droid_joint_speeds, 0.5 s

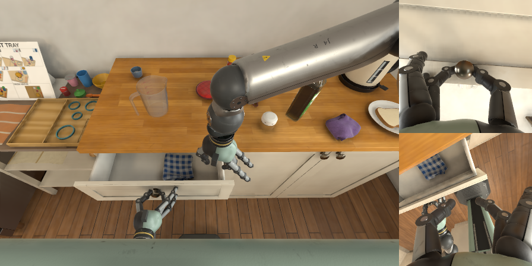R joints 106 19 -110 126 -69 3 -57, 374 -50 1017, 0 1 -100, -31 -95 -1, 39, tips 0 -29 145, 23 103 129, 0 27 147, -23 101 131. L joints -30 33 -55 112 60 -2 -76, 335 172 840, 94 -1 -34, 1 100 -1, 17, tips 0 18 143, 23 -77 145, 0 -17 145, -23 -81 144. Torso joints 827. Base. Head 0 55. Camera 124 1 1543, 57 0 -82, 0 -100 0

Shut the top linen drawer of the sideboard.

[0.34, 0.67, -0.19, 0.29, -0.02, 0.15, 0.01, 0.69, 0.000, 0.000, 0.000, 0.000, 0.000, 0.000, 0.000, 0.000, 0.000, 0.000, 0.000, 0.000, 0.39, -0.09, 0.16, -0.15, -0.28, -0.34, 0.08, 0.99, 0.000, 0.000, 0.000, 0.000, 0.000, 0.000, 0.000, 0.000, 0.000, 0.000, 0.000, 0.000, 0.000, 0.000, 0.000, 0.000, 0.00, 0.00]
